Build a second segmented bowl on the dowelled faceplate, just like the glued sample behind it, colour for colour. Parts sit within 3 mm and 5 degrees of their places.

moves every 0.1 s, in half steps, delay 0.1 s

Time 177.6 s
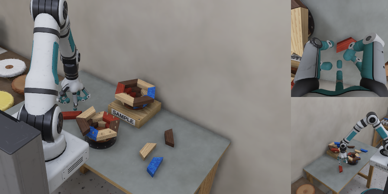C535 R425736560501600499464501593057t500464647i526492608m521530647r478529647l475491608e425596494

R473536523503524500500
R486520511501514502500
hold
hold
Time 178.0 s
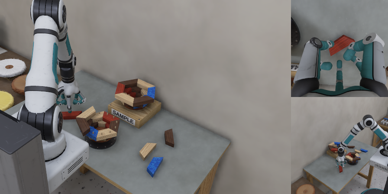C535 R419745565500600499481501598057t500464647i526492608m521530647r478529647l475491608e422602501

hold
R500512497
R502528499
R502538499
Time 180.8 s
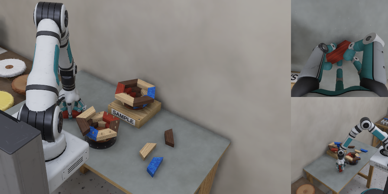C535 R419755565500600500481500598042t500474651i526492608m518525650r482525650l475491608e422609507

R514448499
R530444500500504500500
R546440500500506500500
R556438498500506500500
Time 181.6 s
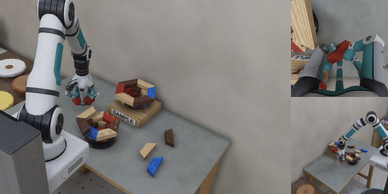C535 R437732564499600500489500599042t500474652i526492608m518525650r482525650l475491608e430596494

R575460473499514498500
R573468467500514500500
R565480463500514500500
R559488462499512498500
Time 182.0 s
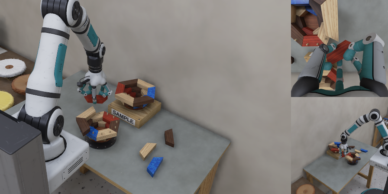C535 R453724559499600500499500600042t500474652i526492608m518525650r482525650l475491608e436592487

R549500465499510498500
R538510471502508499500
R520522480
R506528485500502500500
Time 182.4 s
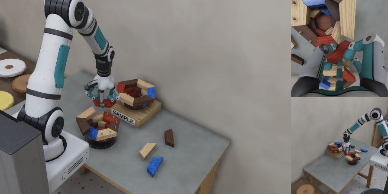C535 R462725552500600501506499600042t500474652i526492608m518525650r482525650l475491608e440590483

R500526493
R501518494
R501508494
hold
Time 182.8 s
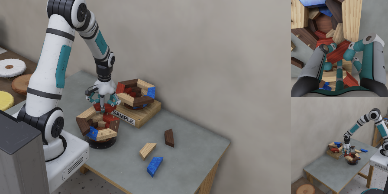C535 R462730551500600500507500600042t500474652i526492608m518525650r482525650l475491608e441592486

hold
hold
R498500491497500500500
R499500486497498500500
R500502487
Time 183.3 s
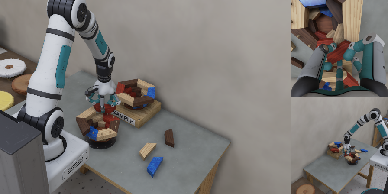C535 R462731550500600499507501600042t500474652i526492608m518525650r482525650l475491608e441592486

R501502494
R500506497
R500508497
hold
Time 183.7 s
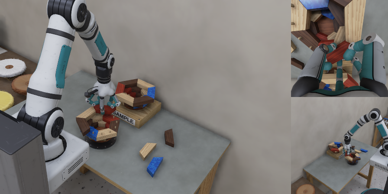C535 R462732549500600499506501600042t500474652i526492608m518525650r482525650l475491608e441592486

hold
hold
R500502497
R500504497
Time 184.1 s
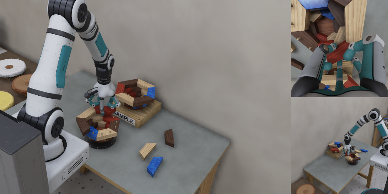C535 R462733549500600499506501600042t500474652i526492608m518525650r482525650l475491608e441592487

R500504497
R500502497
hold
hold
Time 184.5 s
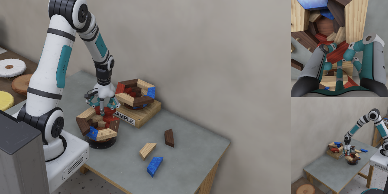C535 R462734549500600499506501600042t500474652i526492608m518525650r482525650l475491608e442593487

hold
Rt500497500m502503500r499502500
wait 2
Rt500497499m501501500r498502500
Rt500497499r498502500
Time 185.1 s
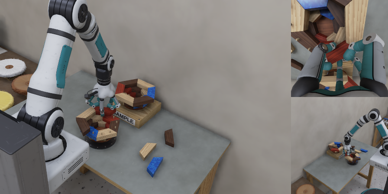C535 R462734549500600499506501600047t500472652i526492608m519528650r482527650l475491608e442593487

Rt500497499m502502499
Rt500497499r498502499
Rt500497499
Rt500497499m502502499
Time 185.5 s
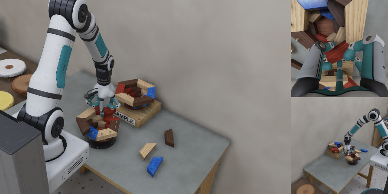C535 R462734549500600499506501600053t500468651i526492608m521529649r479529649l475491608e442593487

Rt500497499r498502499
Rt500497499
Rt500497499m500500499
Rt500498497m499499499r500499498
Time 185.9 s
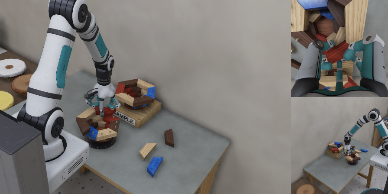C535 R462734549500600499506501600058t500464649i526492608m522531648r478531648l475491608e442593487

R500490497
R500480497t500500498r501499499
R500466497
R505458496500502500500
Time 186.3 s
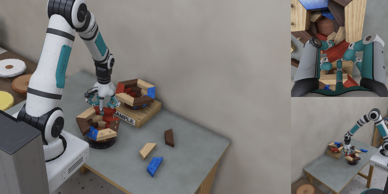C535 R462731549500600499506501600057t500463647i526492608m522530647r478529647l475491608e441592486

R520462493502510499500
R537472489503518500500
R557484486501528502500
R573492484500538500500
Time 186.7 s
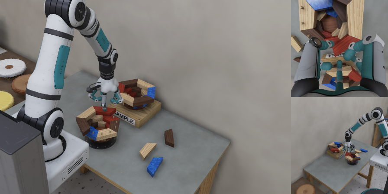C535 R467724548500600500515500599057t500463647i526492608m522530647r478530647l475491608e441589481

R585502480500544500500
R594508478500550500500
R601516478500554500500
R609522478500556497500
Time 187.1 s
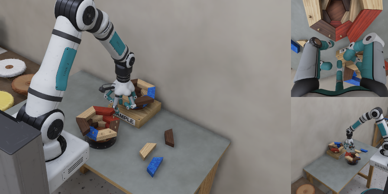C535 R486725544499600500547500588057t500463647i526492608m522530647r479530647l475491608e448591481

R611528478500558497500
R611530481500558500500
R609534482500558500500
R608536483500556497500
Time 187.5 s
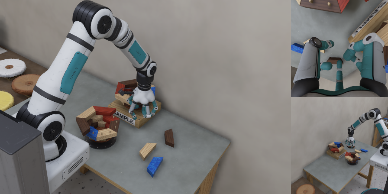C535 R510732540499600500580501560057t500463646i526492608m522530647r479530647l475491608e461597483

R601536484500554497500
R595534486502550499500
R584532489502544499500
R573528490499540498500
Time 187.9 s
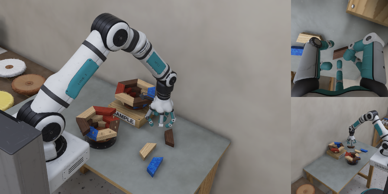C535 R531739537499600500597501526057t500463646i526492608m522530647r479530647l475491608e474607485

R557524492499532498500
R544518494502524499500
R525508496502512499500
hold
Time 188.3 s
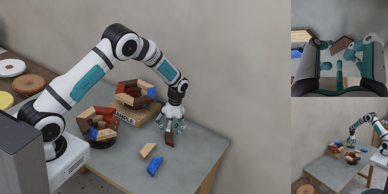C535 R542744536499600500600501505057t500463646i526492608m522530647r479530647l475491608e482615486

hold
hold
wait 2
R497500500
hold
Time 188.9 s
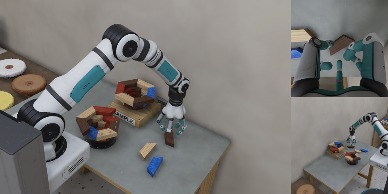C535 R543745536500600500600500504057t500463646i526492608m522530647r479530647l475491608e482616486

hold
hold
R499512498
R499528498500502500500
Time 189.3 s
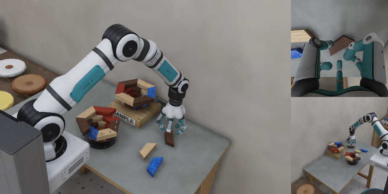C535 R543745536500600500600500504057t500463646i526492608m522530647r479530647l475491608e482616486

R499540498
R499542498
R499540498
R500532500
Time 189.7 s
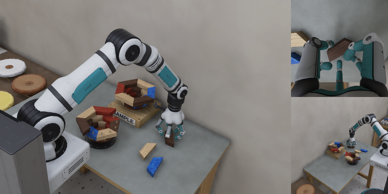C535 R542754536500600500600500503057t500463646i526492608m522530647r479530647l475491608e485621488

R499518498
hold
hold
Rt500503501m499498501r501498501
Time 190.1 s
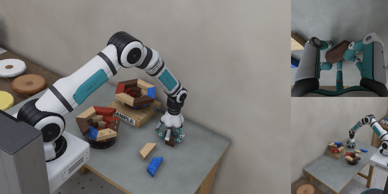C535 R542757536500600500600500503057t500463646i526492608m522530647r479530647l475491608e486623489

hold
Rt500503501
Rt500503501m499498501r502498501
Rt500504501m499498501
Rr502498501
